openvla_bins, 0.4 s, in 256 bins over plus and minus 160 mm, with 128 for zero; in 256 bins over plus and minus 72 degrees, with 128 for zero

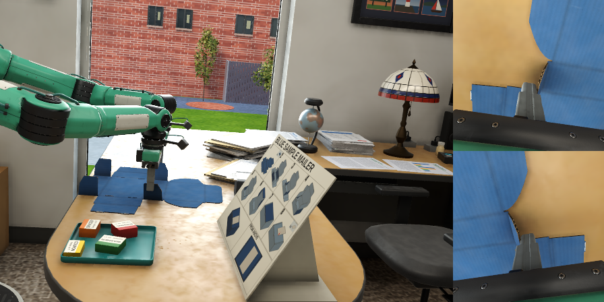R -228 106 1462, -10 96 26, 4 26 -96, 0. L -238 44 1728, -9 98 19, 4 19 -98, 0. Base. Camera 502, 9 -97 -22

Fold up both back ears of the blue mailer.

126 127 159 142 130 129 1 128 140 99 115 127 127 0 128 128 128
